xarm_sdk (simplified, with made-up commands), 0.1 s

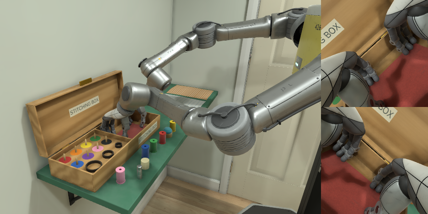R 743 -19 22, -1 0 -100, 99 -11 -1, 41, tips 13 20 134, 25 76 135, 7 76 135, -11 77 132. L 777 101 22, -1 0 -100, -91 42 1, 41, tips 14 -20 134, 25 -77 135, 6 -77 135, -11 -77 132. Base. Camera 490 875 498, 14 -91 -39, -99 -17 3
right.set_servo_cartesian([742.7, -18.7, 22.5, -179.6, -0.2, 83.4])
right.set_gripper_position(332)
right.move_thumb(13.5, 19.7, 134.2)
right.move_index(24.6, 76.4, 135.5)
right.move_middle(6.6, 76.4, 135.3)
right.move_ring(-11.4, 77.2, 131.6)
left.set_servo_cartesian([777.4, 100.6, 22.1, 179.5, 0.0, -115.1])
left.set_gripper_position(334)
left.move_thumb(13.5, -19.6, 133.7)
left.move_index(24.5, -76.5, 135.0)
left.move_middle(6.5, -76.5, 134.9)
left.move_ring(-11.4, -77.2, 131.6)
base.move(0.0, 0.0, 0.0)

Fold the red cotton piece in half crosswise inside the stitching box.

right.set_servo_cartesian([742.3, -18.4, 21.4, -178.9, 0.0, 83.4])
right.set_gripper_position(340)
right.move_thumb(13.7, 19.3, 134.2)
right.move_index(24.5, 76.7, 135.5)
right.move_middle(6.6, 76.9, 135.6)
right.move_ring(-11.3, 77.3, 131.5)
left.set_servo_cartesian([777.2, 100.5, 21.6, 178.7, 0.0, -114.9])
left.set_gripper_position(300)
left.move_thumb(13.5, -24.6, 133.7)
left.move_index(24.5, -75.5, 135.0)
left.move_middle(6.5, -75.5, 134.9)
left.move_ring(-11.4, -75.2, 131.6)
